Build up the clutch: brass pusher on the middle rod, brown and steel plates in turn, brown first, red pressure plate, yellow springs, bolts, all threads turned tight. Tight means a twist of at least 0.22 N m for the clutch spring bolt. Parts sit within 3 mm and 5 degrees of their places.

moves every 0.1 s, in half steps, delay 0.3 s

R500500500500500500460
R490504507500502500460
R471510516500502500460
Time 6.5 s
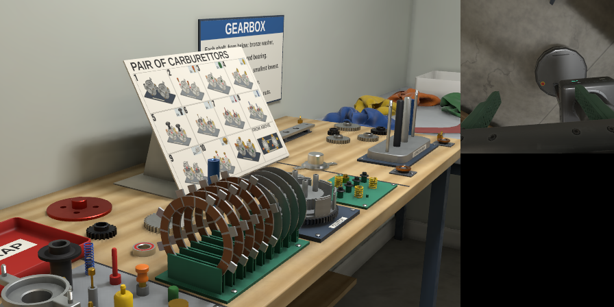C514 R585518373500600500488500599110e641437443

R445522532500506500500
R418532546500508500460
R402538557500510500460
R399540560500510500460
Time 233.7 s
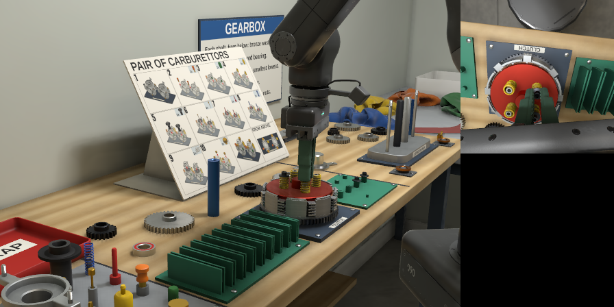C514 R530582508500600500462500408009e560445468

hold
hold
hold
hold
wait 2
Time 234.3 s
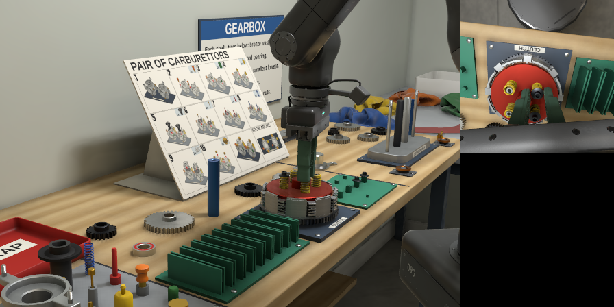C514 R530582508500600500462500408020e560445468

R502498499500498500500
R505472503500478500500
R510440512500452500500
R527448538500426500500
R546478568500406500500
R557498584500398500500
R560500587502396499500
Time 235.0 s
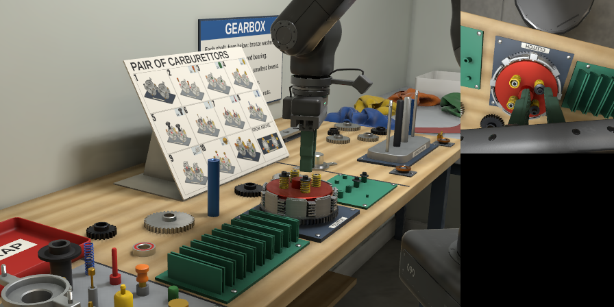C514 R531575509500600500478500402020e566443465

R560500587502396499500
R560500587502396499500
R558510585502394499500
R556528580501392498500
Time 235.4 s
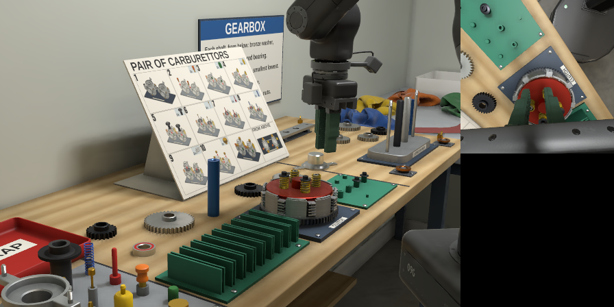C514 R542573526499600500549500413020e570443472

R553548576501392498500
R549562571502392499500
R539562557500410500500
R527554536502440499500
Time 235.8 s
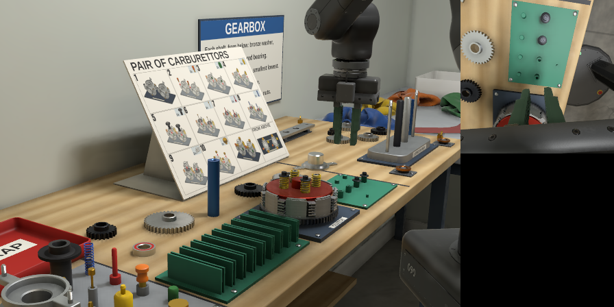C514 R555576545500600500597500474020e571448485

R513538517502466499500
R505520505
R500508500
hold
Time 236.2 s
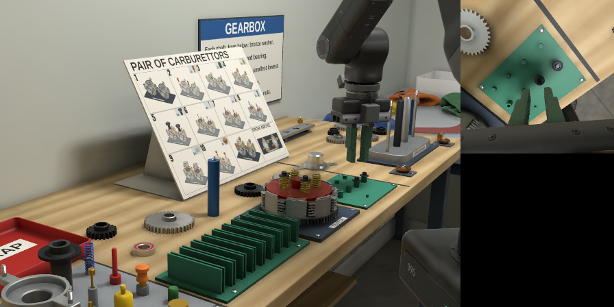C514 R564588557500600500593500537020e570456501

hold
hold
hold
R499500498
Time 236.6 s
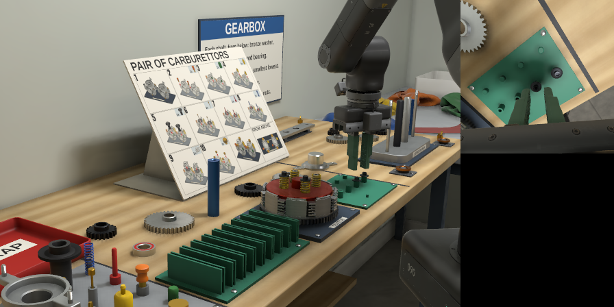C514 R564591558500600500590500543020e569458504

R498500499
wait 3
R499504498
R499510498
R499518498
R499522498
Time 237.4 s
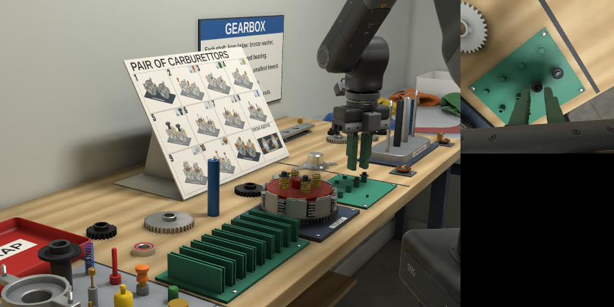C514 R564592558500600500591500542020e569458504

R499518498
R499512498500498500500
hold
hold
